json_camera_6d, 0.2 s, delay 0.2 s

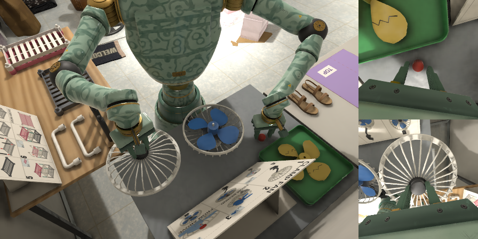R -120 93 730, 7 61 79, -79 51 -33, 36. L 345 64 987, 7 59 80, -99 11 0, 45. Base. Camera 875, -7 -60 -79
{"right": {"position": [-0.120, 0.093, 0.730], "rotation": [0.608, 0.605, -0.514, -0.791, 0.515, -0.330], "gripper": 0.036}, "left": {"position": [0.345, 0.064, 0.987], "rotation": [0.093, 0.796, -0.598, -0.994, 0.113, -0.003], "gripper": 0.045}, "base": [0.000, 0.000, 0.000]}

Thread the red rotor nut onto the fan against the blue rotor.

{"right": {"position": [-0.120, 0.093, 0.729], "rotation": [0.608, 0.605, -0.514, -0.792, 0.515, -0.330], "gripper": 0.026}, "left": {"position": [0.345, 0.072, 0.997], "rotation": [0.092, 0.794, -0.601, -0.994, 0.113, -0.003], "gripper": 0.045}, "base": [0.000, 0.000, 0.000]}
